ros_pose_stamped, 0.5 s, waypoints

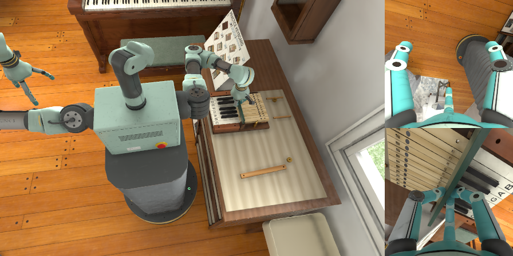R 207 -498 115, 5 -14 -99, 12 98 -14, 4, tips 0 -15 145, 7 5 143, -2 5 145. L 289 454 300, 0 0 -100, 64 -77 0, 142, tips 0 82 147, 71 -41 147, -71 -41 147. Base. Camera -415 -82 1082, 46 -13 -88, -18 -98 5
right_pose: {position: {x: 0.2069, y: -0.4978, z: 0.1155}, orientation: {x: 0.056, y: 0.996, z: -0.071, w: 0.027}}
right_gripper: {position: 0.0036}
right_thumb: {thumb_x: 0.0000, thumb_y: -0.0150, thumb_z: 0.1454}
right_index: {index_x: 0.0074, index_y: 0.0048, index_z: 0.1430}
right_middle: {middle_x: -0.0025, middle_y: 0.0050, middle_z: 0.1446}
left_pose: {position: {x: 0.2893, y: 0.4545, z: 0.2998}, orientation: {x: 0.939, y: 0.343, z: -0.002, w: 0.001}}
left_gripper: {position: 0.1421}
left_thumb: {thumb_x: 0.0000, thumb_y: 0.0820, thumb_z: 0.1466}
left_index: {index_x: 0.0711, index_y: -0.0410, index_z: 0.1465}
left_middle: {middle_x: -0.0711, middle_y: -0.0410, middle_z: 0.1465}
base: {forward: 0.0000, left: 0.0000, turn_left: 0.000}

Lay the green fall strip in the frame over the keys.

right_pose: {position: {x: 0.1980, y: -0.5014, z: 0.1103}, orientation: {x: 0.066, y: 0.995, z: -0.068, w: 0.014}}
right_gripper: {position: 0.0223}
right_thumb: {thumb_x: 0.0000, thumb_y: 0.0103, thumb_z: 0.1303}
right_index: {index_x: -0.0180, index_y: -0.0105, index_z: 0.1219}
right_middle: {middle_x: 0.0225, middle_y: -0.0135, middle_z: 0.1194}
left_pose: {position: {x: 0.2894, y: 0.4545, z: 0.2998}, orientation: {x: 0.939, y: 0.343, z: -0.002, w: 0.001}}
base: {forward: -0.0001, left: -0.0003, turn_left: 0.001}
